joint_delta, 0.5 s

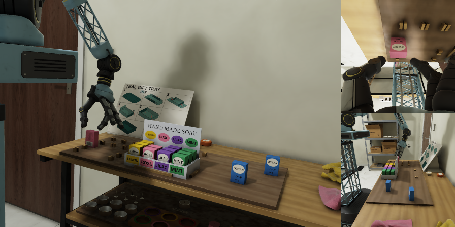R joints -48 57 -33 107 40 53 72, 533 212 892, -38 -8 -92, 12 -99 4, 63, tips 0 -44 176, 30 125 157, 0 42 178, -30 124 157. Torso joints 642. Base. Camera -335 -731 1155, 83 53 -15, 55 -83 8

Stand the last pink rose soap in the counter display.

R514527516486510488493493t500503500i500499500m500496499r500500501
